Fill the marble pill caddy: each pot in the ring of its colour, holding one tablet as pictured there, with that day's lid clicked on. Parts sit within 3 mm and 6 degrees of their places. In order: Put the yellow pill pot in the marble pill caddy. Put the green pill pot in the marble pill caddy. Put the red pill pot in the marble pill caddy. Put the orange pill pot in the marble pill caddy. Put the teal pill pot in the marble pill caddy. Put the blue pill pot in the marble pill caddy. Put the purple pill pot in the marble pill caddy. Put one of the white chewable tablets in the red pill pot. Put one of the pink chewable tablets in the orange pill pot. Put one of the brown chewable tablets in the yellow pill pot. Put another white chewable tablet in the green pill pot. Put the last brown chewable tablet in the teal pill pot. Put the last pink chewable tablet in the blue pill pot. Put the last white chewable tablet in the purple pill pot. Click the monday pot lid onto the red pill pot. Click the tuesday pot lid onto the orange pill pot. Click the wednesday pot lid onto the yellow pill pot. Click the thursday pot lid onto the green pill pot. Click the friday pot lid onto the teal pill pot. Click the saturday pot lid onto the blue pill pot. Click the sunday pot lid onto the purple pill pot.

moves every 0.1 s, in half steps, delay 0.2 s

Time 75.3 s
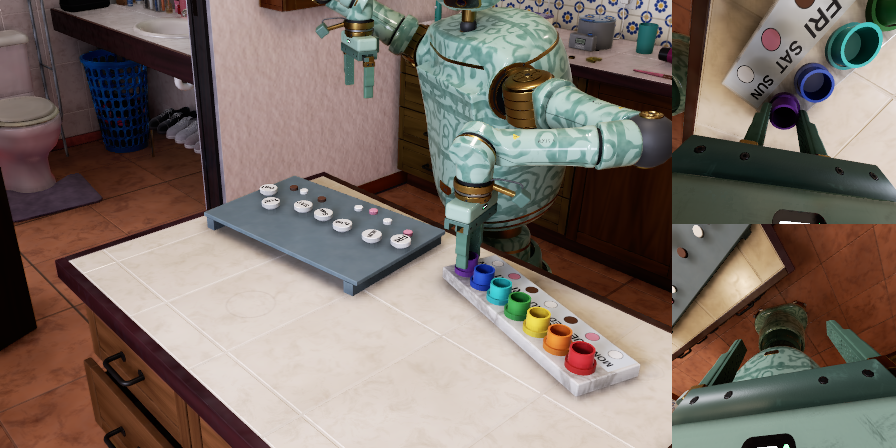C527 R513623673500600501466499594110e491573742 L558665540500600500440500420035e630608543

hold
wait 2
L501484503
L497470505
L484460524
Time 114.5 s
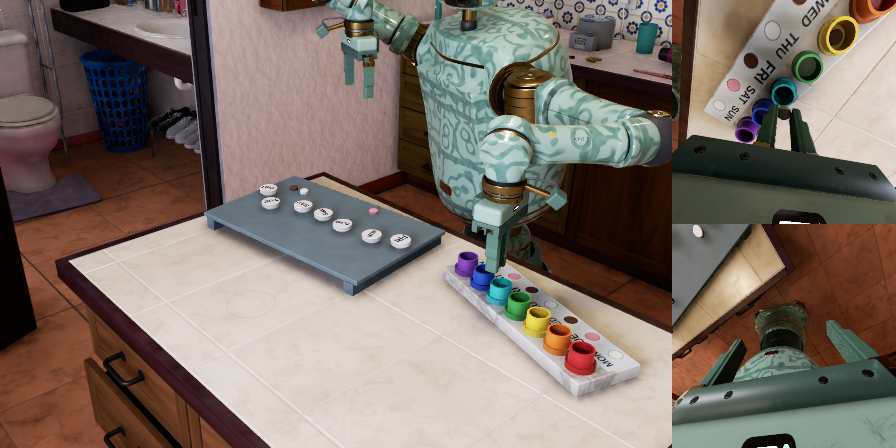C527 R513623673500600501466499594110e491573742 L566655517500600501440500420018e633607544

L522522462
L511522481
L504518495
L502510501
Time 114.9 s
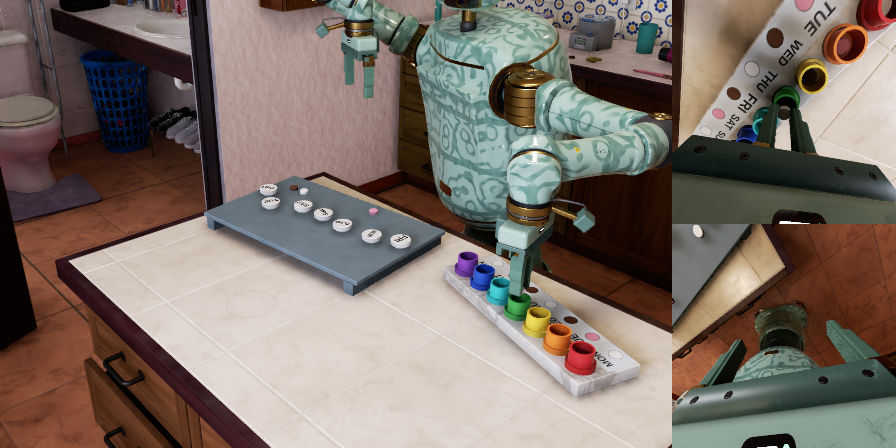C527 R513623673500600501466499594110e491573742 L574659505500600500440500420018e635609545

hold
hold
L500500500500500500506
hold
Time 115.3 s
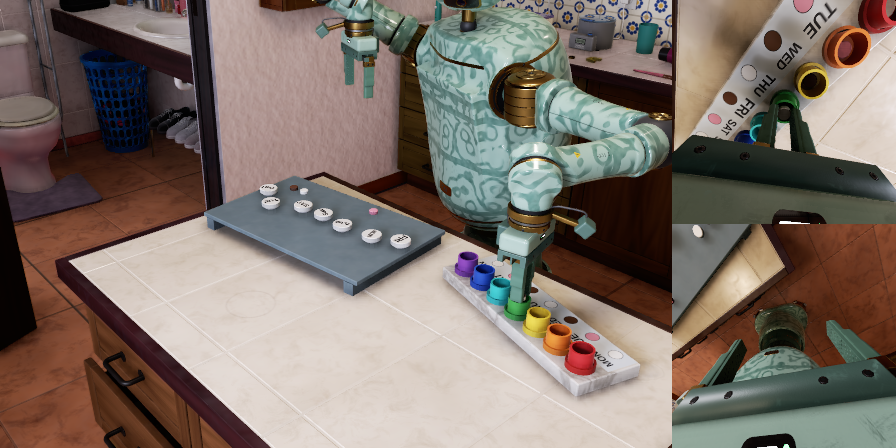C527 R513623673500600501466499594110e491573742 L574661505500600500440500420018e635609545

hold
hold
hold
L495484506
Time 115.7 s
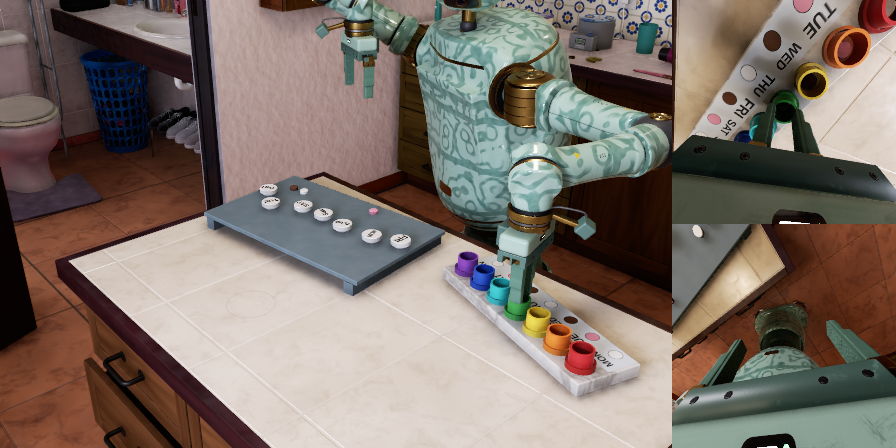C527 R513623673500600501466499594110e491573742 L574661505500600500440500420024e635609545

L487472518
L470472541
L452478564500500500511
L441486578
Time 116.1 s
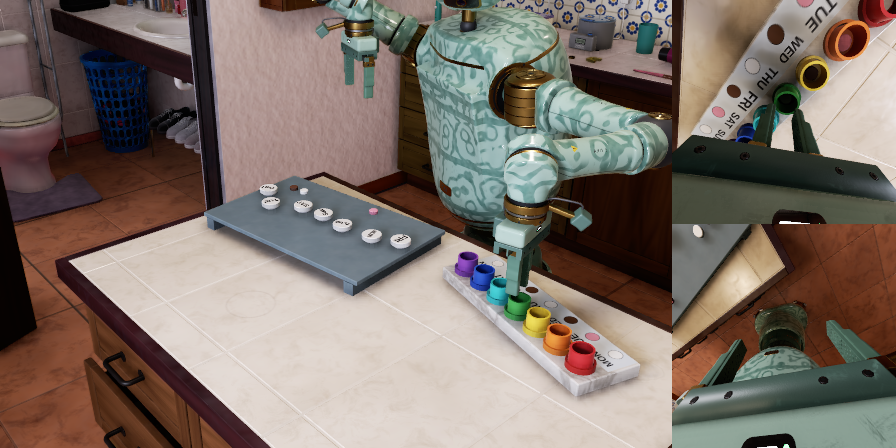C527 R513623673500600501466499594110e491573742 L573658506500600500440500420024e634609544

L435492586
L432494587
L435494586
L435494586
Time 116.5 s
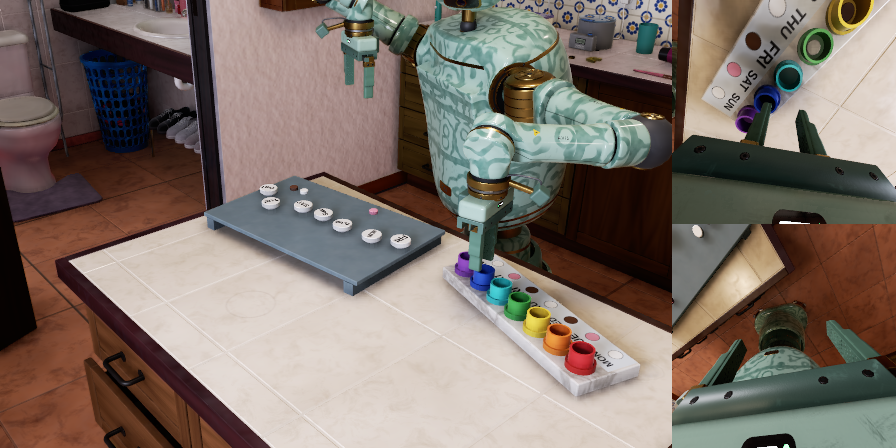C527 R513623673500600501466499594110e491573742 L561655522500600499440499420035e630608542

L435496586
L433496585
L432496587e419506484
L435498586e417500489
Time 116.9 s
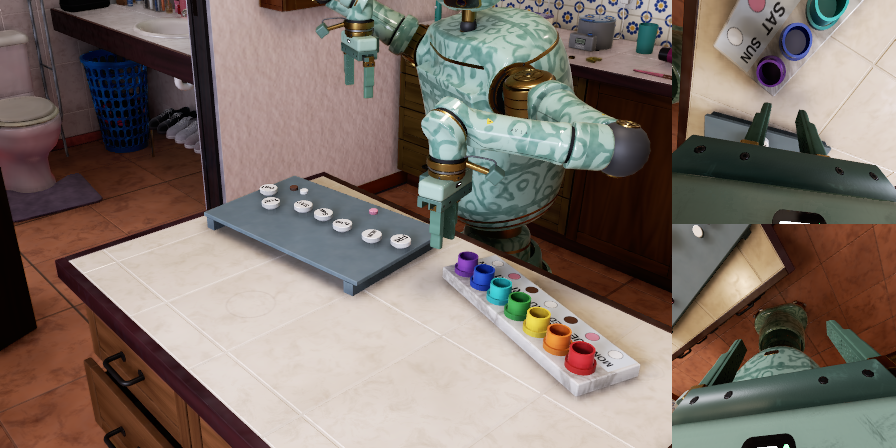C527 R513623673500600501466499594110e491573742 L546654540500600499440499420035e618610538

L435498586
L435500586
L433500585
L436502585502500501500
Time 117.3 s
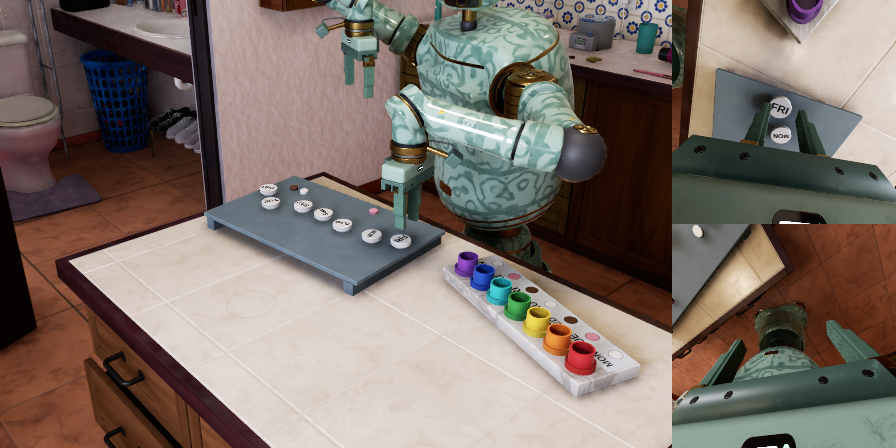C527 R513623673500600501466499594110e491573742 L532654558500600499440499420035e599611536

L436502585
L433504585
L433504585
L433506585
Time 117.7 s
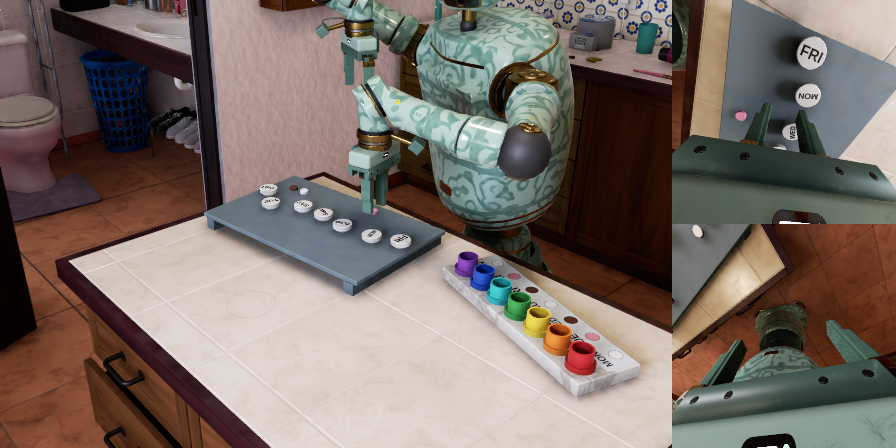C527 R513623673500600501466499594110e491573742 L515654579500600500440500420035e577611539

L434506584
L433508585502500501500
L433508585
L433508585e424510568
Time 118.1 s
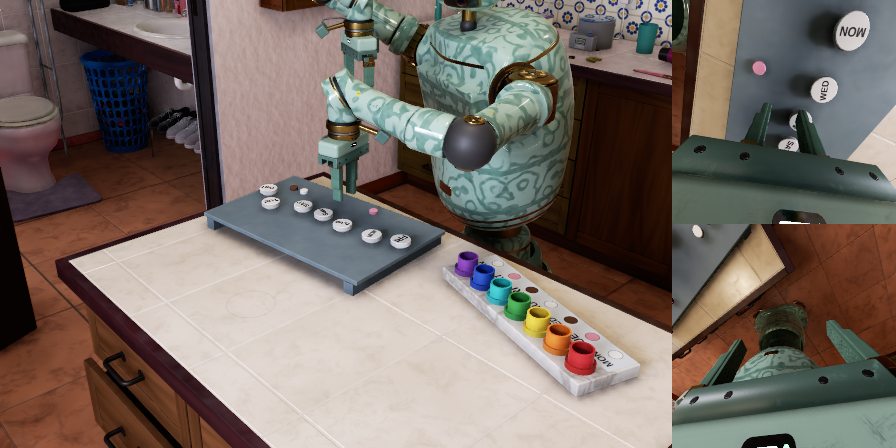C527 R513623673500600501466499594110e491573742 L502656595500600499440500420035e556610548

L434508584e427512574
L437508581
L440508576
L448506564
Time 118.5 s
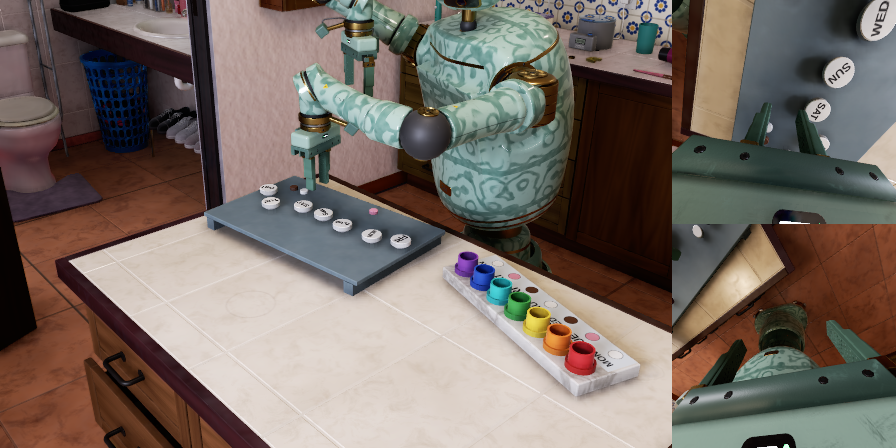C527 R513623673500600501466499594110e491573742 L486658615501600500440500420035e539611563

L461506550
L472504535
L482502520
L491500509
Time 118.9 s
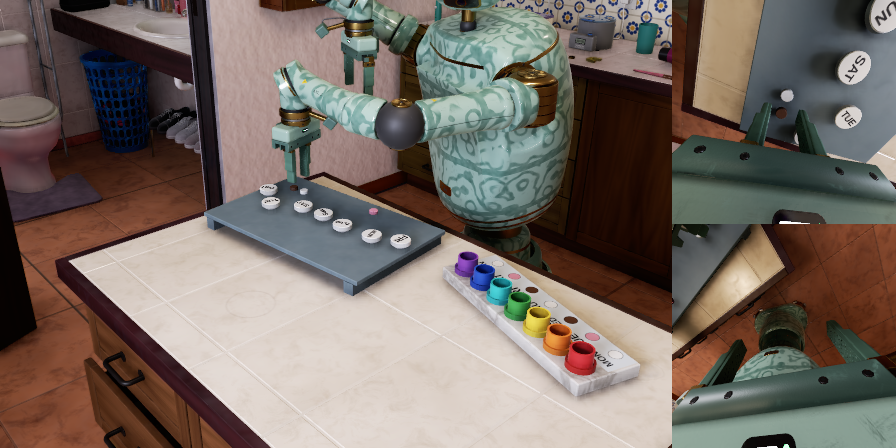C527 R513623673500600501466499594110e491573742 L476659628501600500440500420035e529612578

hold
hold
hold
L498508499
L498518499
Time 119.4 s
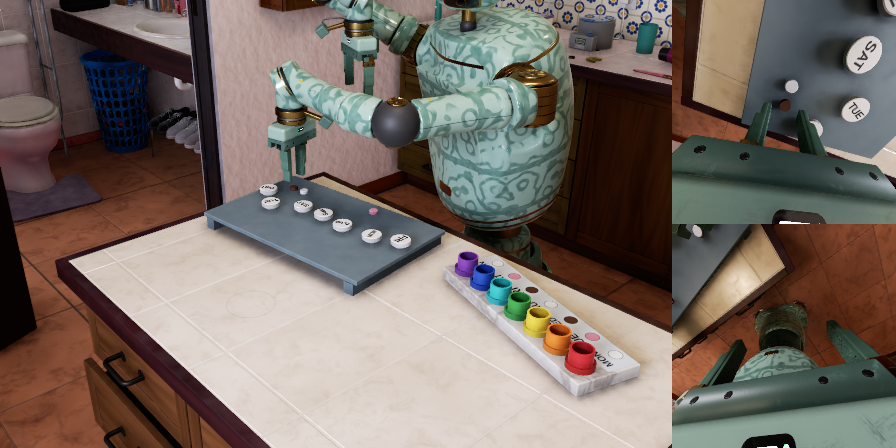C527 R513623673500600501466499594110e491573742 L475660630500600500440500420035e527612581

L499524497
L501522498
L500518500
L502512501
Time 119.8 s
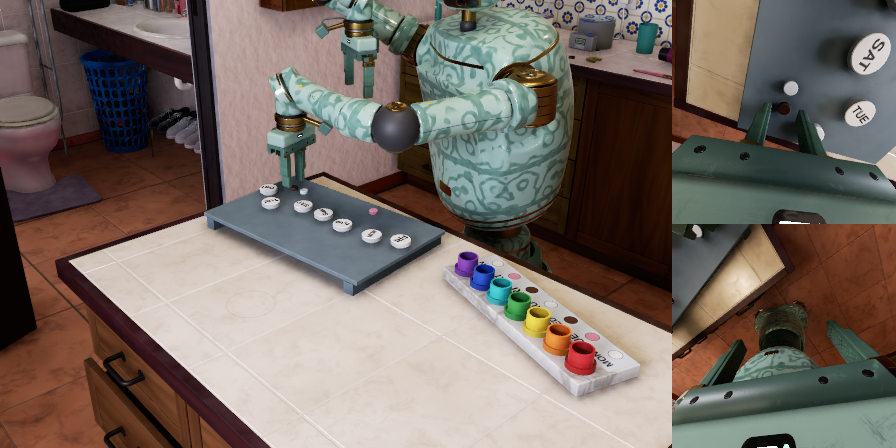C527 R513623673500600501466499594110e491573742 L474664630500600500440500420035e527614581

L502506501
hold
hold
L500498500500500500481
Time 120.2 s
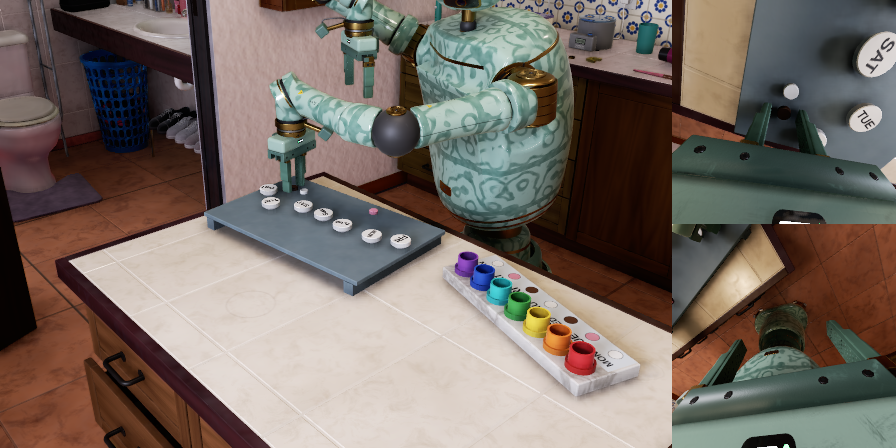C527 R513623673500600501466499594110e491573742 L474666630500600500440500420035e528616581

hold
hold
hold
hold
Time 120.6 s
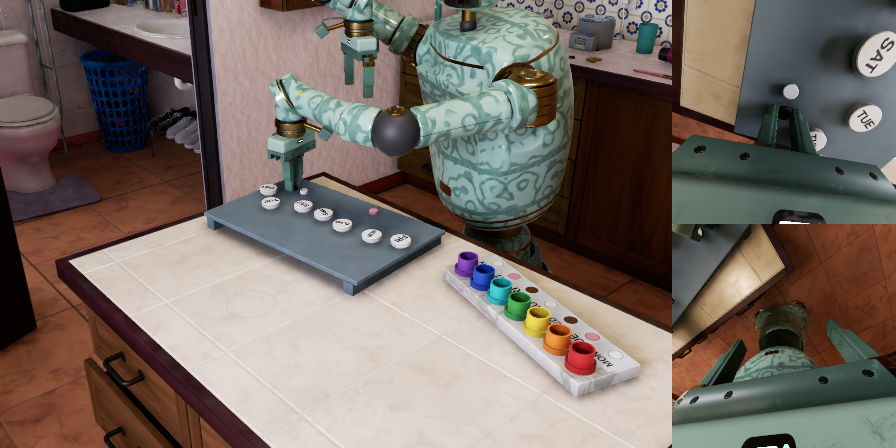C527 R513623673500600501466499594110e491573742 L474666629500600500440500420018e528616581

hold
L502482501
L504466495
L523454475
L544454450
L558466430e548484423
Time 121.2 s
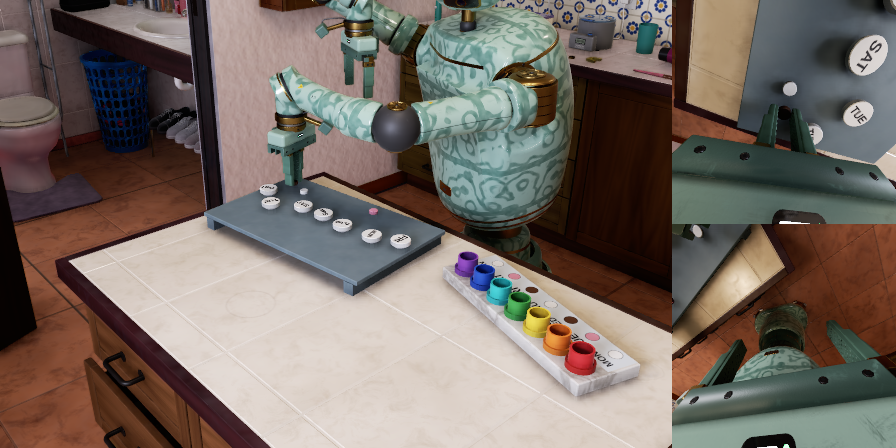C527 R513623674500600501466499594110e491573742 L475662629500600500440500420018e528614581

L567480419e556494418
L572490414e566498416
L572492414e573496422
L572492414e578496429
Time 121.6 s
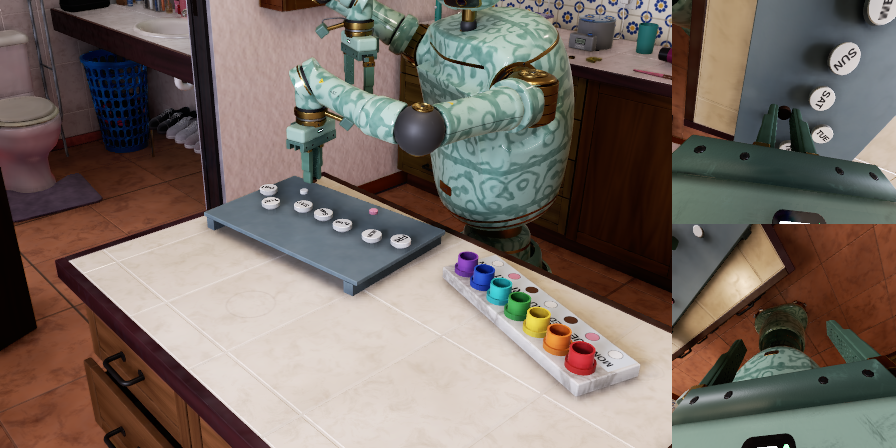C527 R513623673500600501466499594110e491573742 L487655614499600500440500420018e537610566

L572490414e585498434
L573492415
L573494415
L572496414
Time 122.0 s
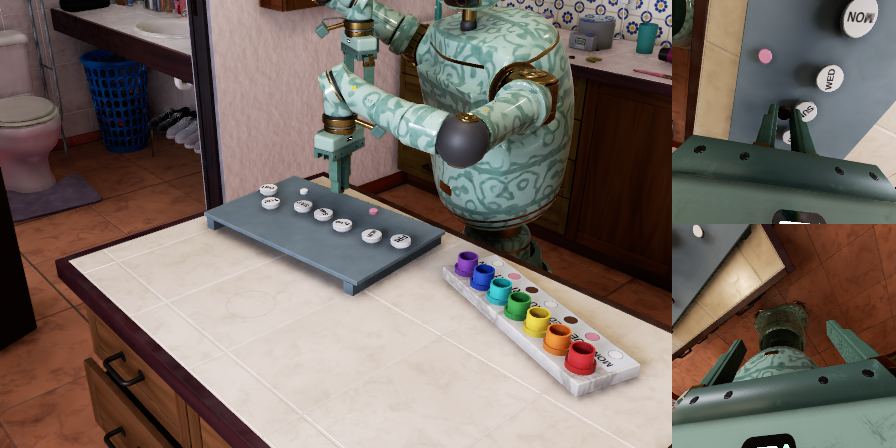C527 R513623673500600501466499594110e491573742 L502653596499600501440500420018e554610550

L572496414
L572498414
L572500414
L572500414
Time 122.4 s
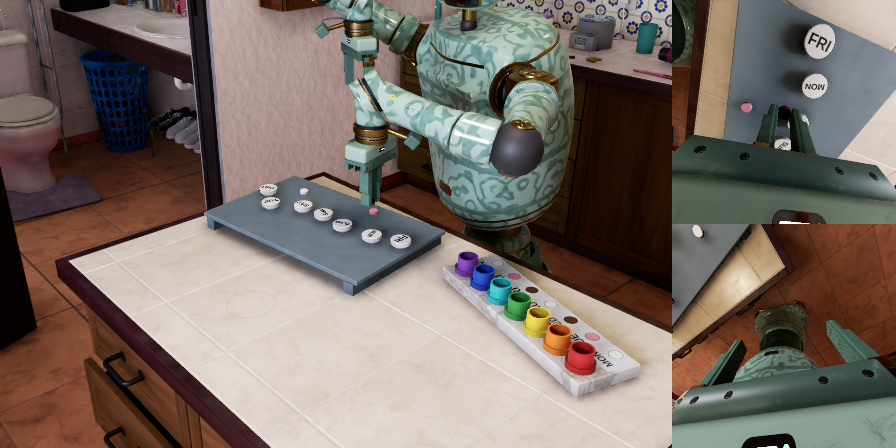C527 R513623673500600501466499594110e491573742 L517653578499600501440500420018e575610540

L572500414
L572502414
L571504416
L569504415
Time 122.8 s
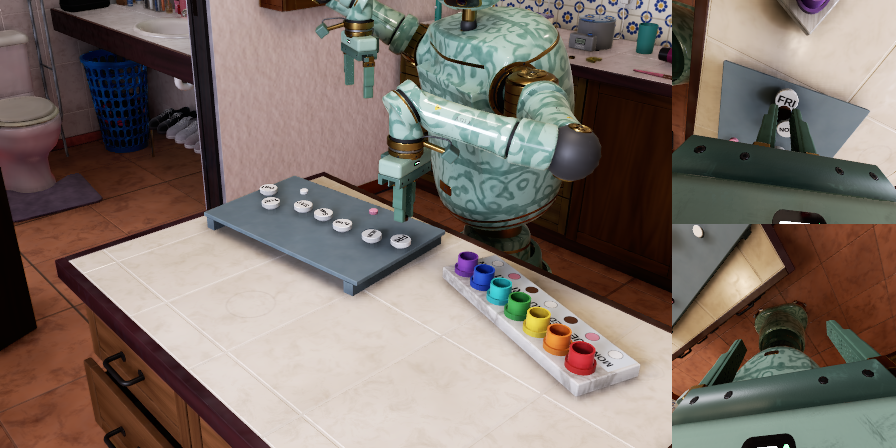C527 R513623673500600501466499594110e491573742 L532653560500600501440500420018e597610536

L569506415498500499500
L569506415
L568506417
L567506419
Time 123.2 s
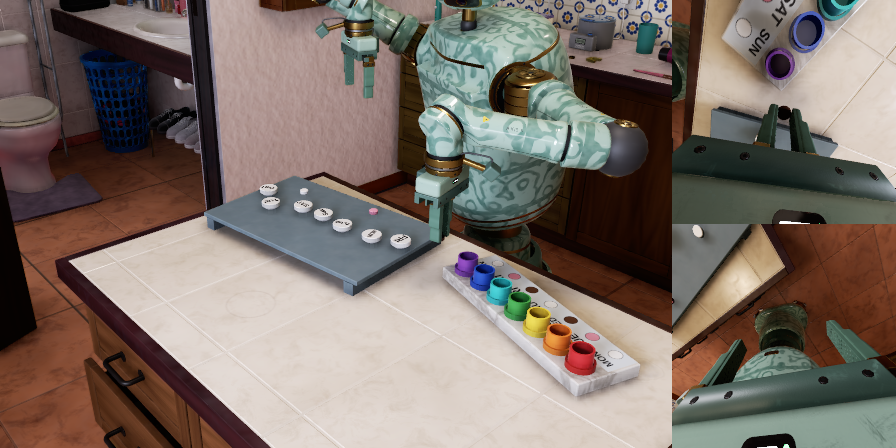C527 R513623673500600501466499594110e491573742 L545654544500600501440501420018e617610538

L563506424
L557506432e539502516
L547508443
L537514455
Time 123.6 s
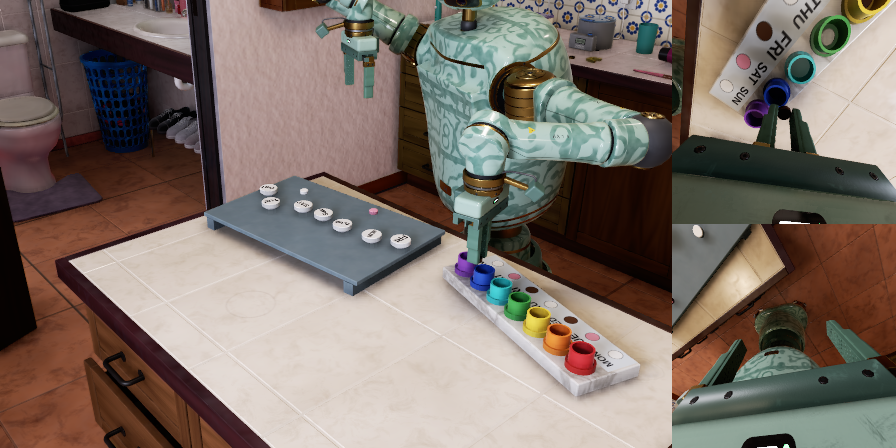C527 R513623673500600501466499594110e491573742 L561656525500600501440501420018e630608542

L525520470
L514522485
L504518495
L500510500
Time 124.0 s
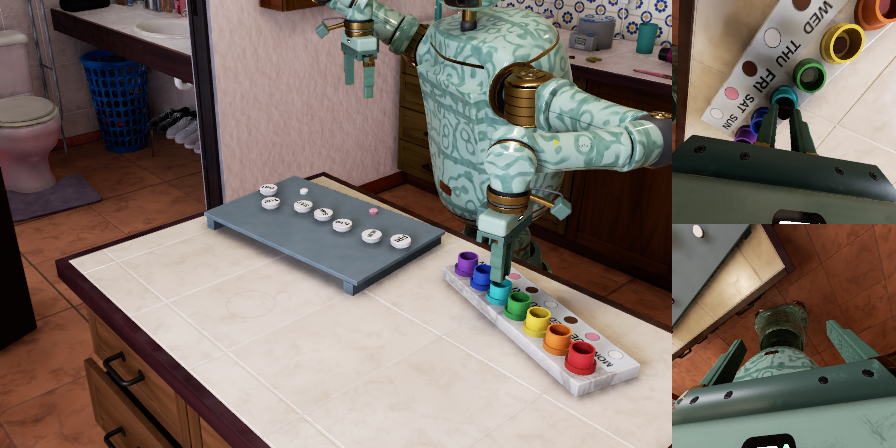C527 R513623673500600501466499594110e491573742 L568659516500600501440501420018e634608544

hold
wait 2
L501498503
L502498505
hold
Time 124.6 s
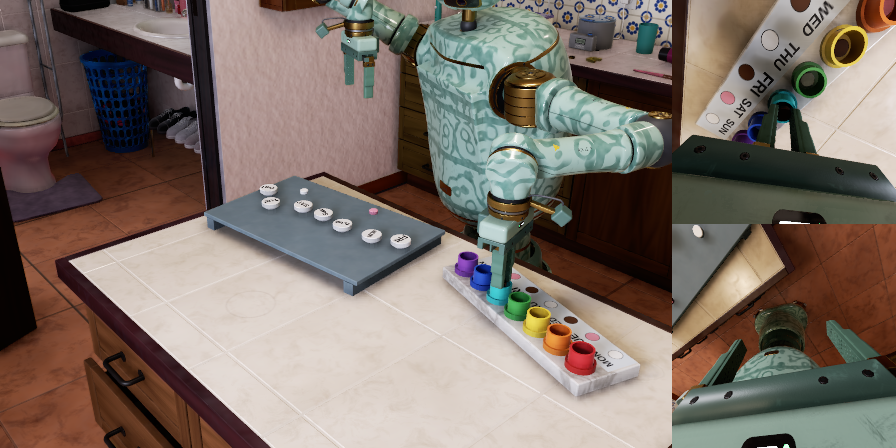C527 R513623673500600501466499594110e491573742 L568661516500600500440500420018e635608545

hold
hold
L502500501500500500506
hold
hold
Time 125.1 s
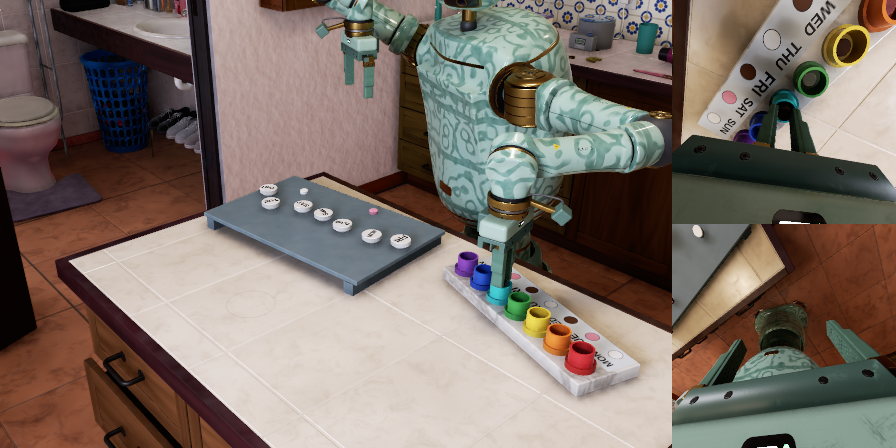C527 R513623673500600501466499594110e491573742 L569661516500600500440500420018e635608545

hold
hold
hold
hold
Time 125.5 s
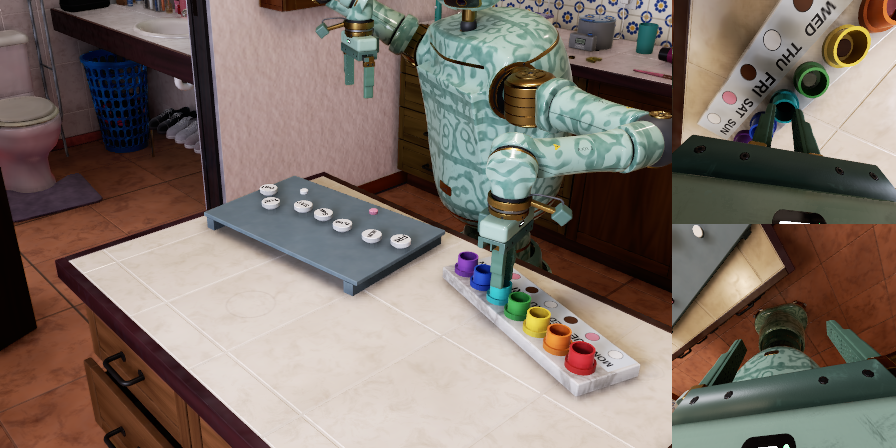C527 R513623673500600501466499594110e491573742 L569661516500600500440500420024e635608545

L506492507
L509490513
L513500515
L511512514
L507520508
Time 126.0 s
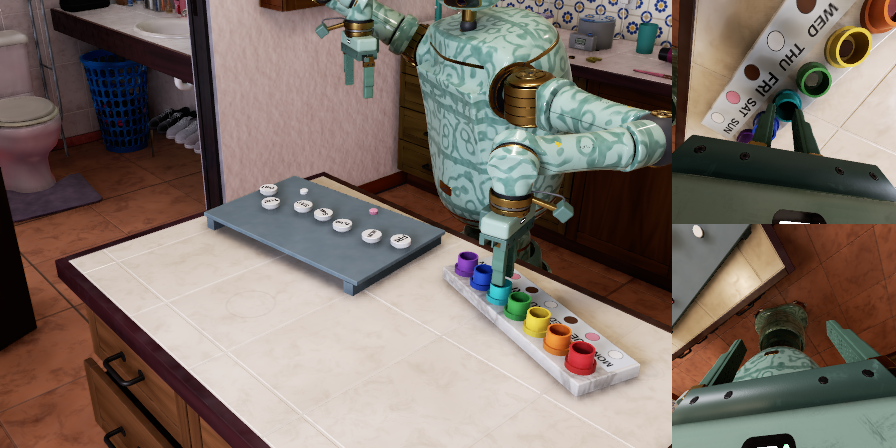C527 R513623673500600501466499594110e491573742 L570660518500600500440500420024e636608546

L503522504
L499520502
L500516500
L500510500
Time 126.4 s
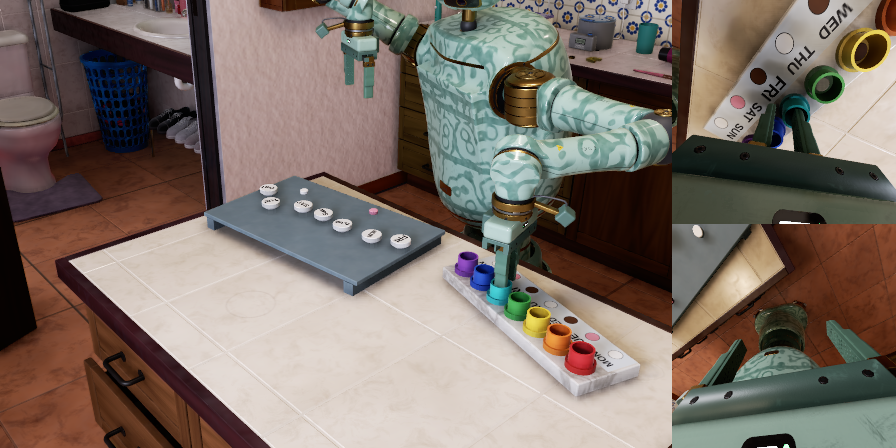C527 R513623673500600501466499594110e491573742 L571664520500600500440500420024e638608547

L500506500
L501504503
L505504504
L507504503500500500500
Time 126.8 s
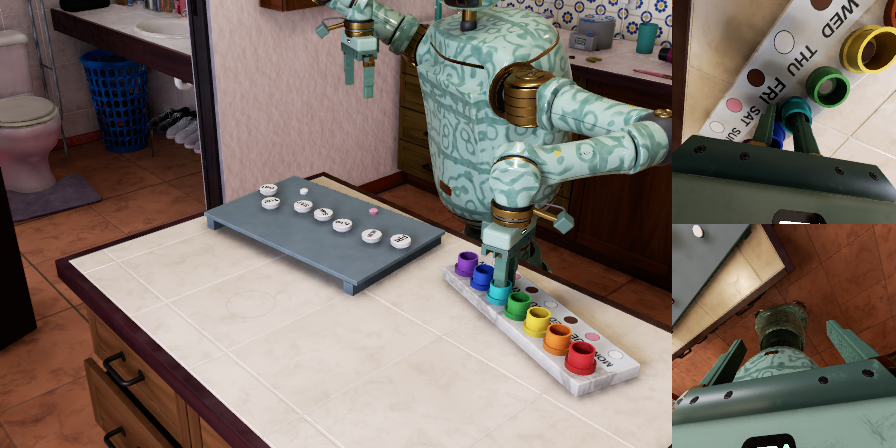C527 R513623673500600501466499594110e491573742 L571666519500600500440500420024e638608546

L507502503
hold
L502498501
hold
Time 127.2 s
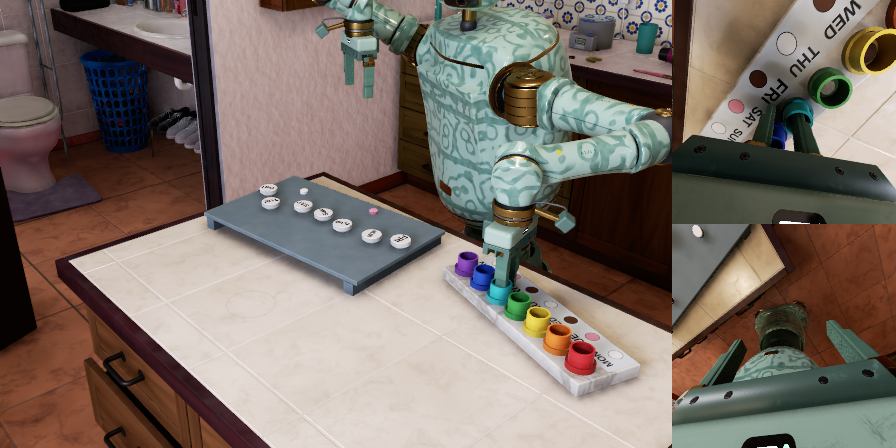C527 R513623674500600501466499594110e491573742 L572666520500600499440499420024e639608547

L498494499
L498480499
L498466499e496502498
L488458497e490506493
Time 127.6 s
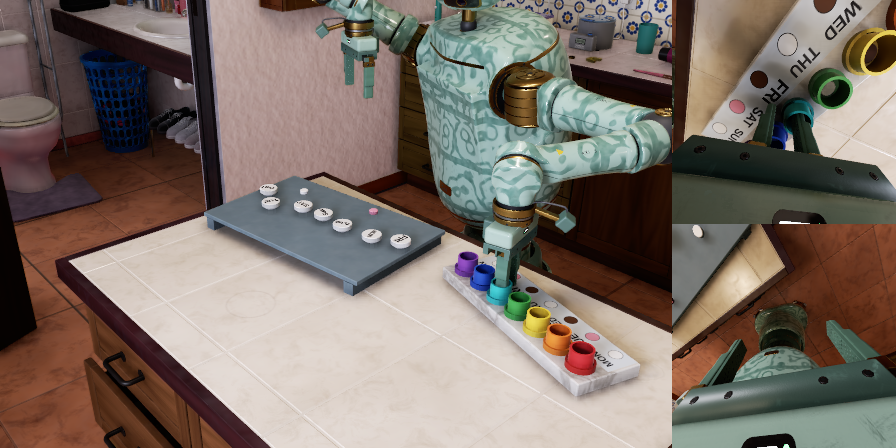C527 R513623673500600501466499594110e491573742 L572666520500600500440500420024e639608547

L477460493
L475472492
L478490494
L486496498
